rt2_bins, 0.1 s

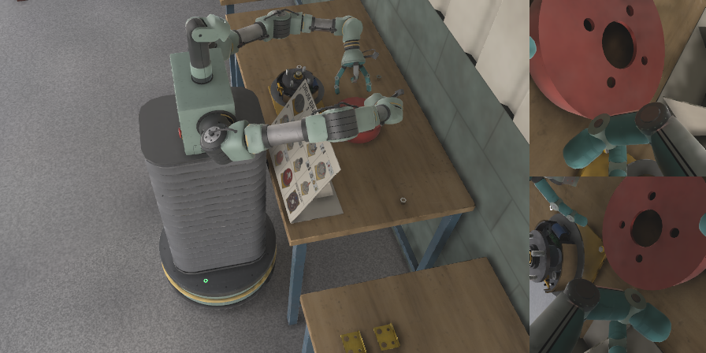R 607 -12 192, 6 76 -64, -5 -64 -77, 100, tips 0 28 102, 63 36 146, -63 36 147. L 620 151 121, -6 -76 -64, -5 -64 77, 99, tips 0 -28 100, 63 -37 147, -62 -36 146. Base. Camera -30 -1243 1518, 12 59 -80, 98 -20 0

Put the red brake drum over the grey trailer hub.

0 128 128 121 128 128 128 76 128 128 128 128 128 128 128 128 128 128 128 124 128 128 128 76 128 128 128 128 128 128 128 128 128 128 128 128
